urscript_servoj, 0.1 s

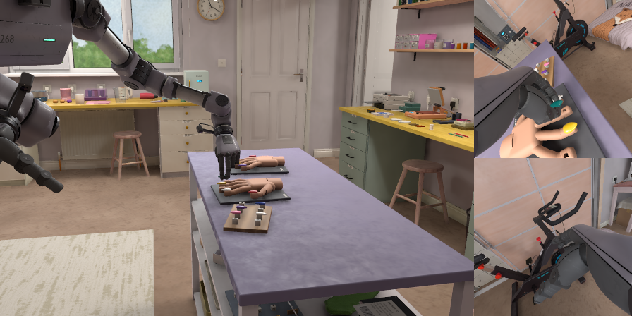R joints -15 -7 132 -48 -73 110, 390 -374 295, 78 -10 -62, -17 -98 -5, 96, tips 15 -12 123, 26 105 124, 5 106 125, -16 106 122, -40 102 103. L joints -11 57 79 100 -63 -84, 342 525 76, 2 -3 -100, -52 85 -4, 11, tips 15 -34 124, 22 -59 126, 5 -60 125, -12 -42 56, -28 -39 51. Torso joints 739. Base. Camera 843 -793 489, -31 92 -24, 95 32 0
servoj([-0.2664, -0.1203, 2.2995, -0.8389, -1.2772, 1.9281]) # right
rq_move(0) # right
set_thumb([0.015, -0.012, 0.123]) # right
set_index([0.026, 0.105, 0.124]) # right
set_middle([0.005, 0.106, 0.125]) # right
set_ring([-0.016, 0.106, 0.122]) # right
set_little([-0.040, 0.102, 0.103]) # right
servoj([-0.1963, 0.9925, 1.3864, 1.7489, -1.1006, -1.4619]) # left
rq_move(225) # left
set_thumb([0.015, -0.034, 0.124]) # left
set_index([0.022, -0.059, 0.126]) # left
set_middle([0.005, -0.060, 0.125]) # left
set_ring([-0.012, -0.042, 0.056]) # left
set_little([-0.028, -0.039, 0.051]) # left
set_torso([0.739])
set_base([0.000, 0.000, 0.0000])

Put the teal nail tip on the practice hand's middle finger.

servoj([-0.2669, -0.1182, 2.3005, -0.8378, -1.2786, 1.9285]) # right
servoj([-0.1995, 0.9750, 1.3822, 1.7277, -1.0888, -1.4724]) # left
rq_move(255) # left
set_thumb([0.016, -0.043, 0.122]) # left
set_index([0.021, -0.055, 0.125]) # left
set_middle([0.005, -0.056, 0.124]) # left
set_ring([-0.012, -0.042, 0.057]) # left
set_little([-0.027, -0.039, 0.052]) # left
set_base([0.000, 0.000, 0.0001])
